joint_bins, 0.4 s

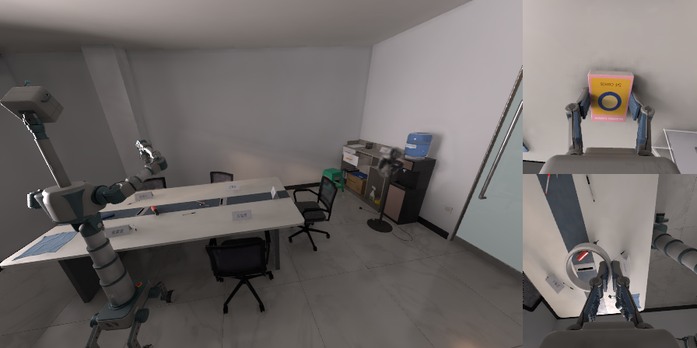R joints 111 35 -81 83 -74 112 -38, 502 -191 574, -1 0 -100, -100 0 1, 6. L joints 68 54 -116 78 83 -45 46, 431 408 12, -1 0 -100, 26 -97 -1, 59. Torso joints 480. Base. Camera -1020 -1144 1026, 93 -3 -36, -5 -100 -6

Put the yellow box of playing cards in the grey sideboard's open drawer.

128 128 128 128 128 128 128 1 150 149 133 164 119 105 141 132 128 128 128 128
